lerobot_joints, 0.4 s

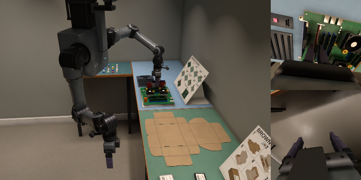R joints -3 -5 39 121 -5 -115 -48, 313 -447 99, 0 0 -100, 24 -97 0, 94. L joints 80 83 -108 102 -63 -7 -53, 350 511 79, 0 0 -100, 34 -94 0, 19. Torso joints 498. Base. Camera 673 -1230 897, -25 86 -45, 96 28 -1
{"right_j1.pos": -2.9, "right_j2.pos": -5.1, "right_j3.pos": 38.6, "right_j4.pos": 121.0, "right_j5.pos": -5.2, "right_j6.pos": -115.4, "right_j7.pos": -48.1, "right_grip.pos": 100, "left_j1.pos": 79.6, "left_j2.pos": 83.0, "left_j3.pos": -107.7, "left_j4.pos": 101.6, "left_j5.pos": -62.6, "left_j6.pos": -6.7, "left_j7.pos": -52.8, "left_grip.pos": 20, "t1.pos": 497.9, "forward.pos": 0.0, "left.pos": 0.0, "turn_left.pos": 0.0}

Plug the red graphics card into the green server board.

{"right_j1.pos": -2.9, "right_j2.pos": -5.1, "right_j3.pos": 38.7, "right_j4.pos": 121.0, "right_j5.pos": -5.2, "right_j6.pos": -115.3, "right_j7.pos": -48.1, "right_grip.pos": 100, "left_j1.pos": 82.9, "left_j2.pos": 86.2, "left_j3.pos": -103.8, "left_j4.pos": 105.7, "left_j5.pos": -70.2, "left_j6.pos": -6.0, "left_j7.pos": -51.5, "left_grip.pos": 23, "t1.pos": 497.9, "forward.pos": 0.1, "left.pos": 0.0, "turn_left.pos": 0.0}
